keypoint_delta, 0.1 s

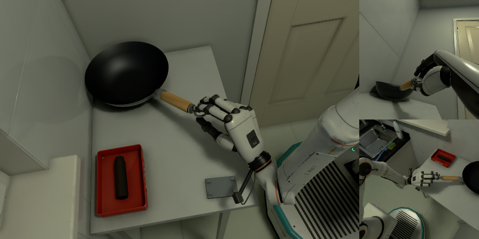R 10 679 454, -71 27 65, -1 -93 37, 21, tips 21 46 177, 34 88 178, 9 87 178, -14 57 94, -30 55 84. Base. Camera 1611, -7 84 54, 100 8 0

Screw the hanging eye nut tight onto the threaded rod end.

R499502502500490506496505494t500505500i500495500m500494500r500500500l500500500 B500500500
